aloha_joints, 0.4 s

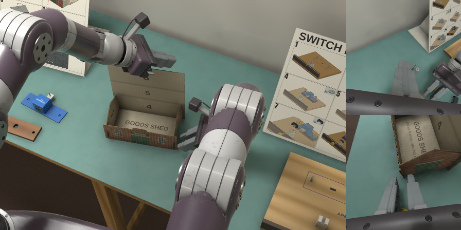R joints 2 71 17 66 58 49 36, 512 -63 911, -5 64 -76, 100 8 -1, 18. L joints -6 41 25 79 102 35 43, 617 9 1095, 50 -61 -62, -77 -63 0, 0. Torso joints 865. Base. Camera -140 -263 2082, 52 18 -84, 30 -95 -3
[-0.098, 0.720, 0.443, 1.387, 1.786, 0.606, 0.754, 0.00, 0.039, 1.247, 0.289, 1.146, 1.005, 0.864, 0.624, 0.20, 0.865, 0.000, 0.000, 0.000]

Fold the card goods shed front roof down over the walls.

[-0.099, 0.746, 0.452, 1.363, 1.803, 0.609, 0.735, 0.00, 0.017, 1.247, 0.295, 1.148, 1.027, 0.850, 0.626, 0.00, 0.865, 0.000, 0.000, 0.000]
